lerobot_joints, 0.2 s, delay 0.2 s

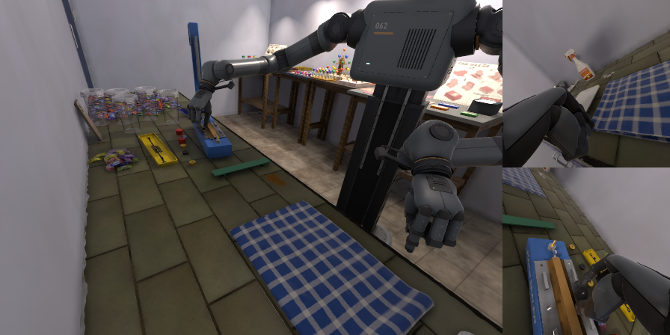R joints -2 62 0 94 71 -53 -17, 533 -508 74, 1 -1 -100, 96 27 0, 15, tips 17 25 123, 25 68 125, 6 44 72, -13 40 64. L joints 15 43 -43 104 -15 -71 84, 599 253 71, 30 15 -94, -85 -40 -34, 0, tips 24 -44 81, 24 -47 124, 6 -44 75, -13 -41 67. Torso joints 660. Base. Camera 1031 228 395, -64 -59 -50, -69 72 4
{"right_j1.pos": -2.2, "right_j2.pos": 61.8, "right_j3.pos": -0.1, "right_j4.pos": 93.6, "right_j5.pos": 70.8, "right_j6.pos": -53.3, "right_j7.pos": -16.6, "right_grip.pos": 16, "right_thumb_x.pos": 16.8, "right_thumb_y.pos": 24.6, "right_thumb_z.pos": 123.1, "right_index_x.pos": 25.4, "right_index_y.pos": 68.0, "right_index_z.pos": 124.8, "right_middle_x.pos": 5.6, "right_middle_y.pos": 44.2, "right_middle_z.pos": 71.7, "right_ring_x.pos": -13.2, "right_ring_y.pos": 40.3, "right_ring_z.pos": 64.4, "left_j1.pos": 14.9, "left_j2.pos": 43.4, "left_j3.pos": -43.2, "left_j4.pos": 104.3, "left_j5.pos": -15.4, "left_j6.pos": -70.7, "left_j7.pos": 83.7, "left_grip.pos": 0, "left_thumb_x.pos": 23.7, "left_thumb_y.pos": -43.6, "left_thumb_z.pos": 80.8, "left_index_x.pos": 23.5, "left_index_y.pos": -47.4, "left_index_z.pos": 123.9, "left_middle_x.pos": 5.6, "left_middle_y.pos": -44.1, "left_middle_z.pos": 74.8, "left_ring_x.pos": -13.1, "left_ring_y.pos": -40.7, "left_ring_z.pos": 66.7, "t1.pos": 660.0, "forward.pos": 0.0, "left.pos": 0.0, "turn_left.pos": 0.0}

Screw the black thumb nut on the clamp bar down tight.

{"right_j1.pos": -2.8, "right_j2.pos": 62.1, "right_j3.pos": -0.8, "right_j4.pos": 97.3, "right_j5.pos": 60.4, "right_j6.pos": -55.4, "right_j7.pos": 2.2, "right_grip.pos": 13, "right_thumb_x.pos": 17.0, "right_thumb_y.pos": 25.4, "right_thumb_z.pos": 123.1, "right_index_x.pos": 25.4, "right_index_y.pos": 67.1, "right_index_z.pos": 124.8, "right_middle_x.pos": 5.6, "right_middle_y.pos": 44.1, "right_middle_z.pos": 75.0, "right_ring_x.pos": -13.3, "right_ring_y.pos": 40.0, "right_ring_z.pos": 66.1, "left_j1.pos": 14.9, "left_j2.pos": 43.4, "left_j3.pos": -43.2, "left_j4.pos": 104.3, "left_j5.pos": -15.4, "left_j6.pos": -70.7, "left_j7.pos": 83.7, "left_grip.pos": 0, "left_thumb_x.pos": 23.7, "left_thumb_y.pos": -44.0, "left_thumb_z.pos": 80.9, "left_index_x.pos": 23.3, "left_index_y.pos": -46.8, "left_index_z.pos": 123.9, "left_middle_x.pos": 5.6, "left_middle_y.pos": -43.9, "left_middle_z.pos": 75.4, "left_ring_x.pos": -13.5, "left_ring_y.pos": -40.7, "left_ring_z.pos": 66.6, "t1.pos": 660.0, "forward.pos": 0.0, "left.pos": 0.0, "turn_left.pos": 0.0}
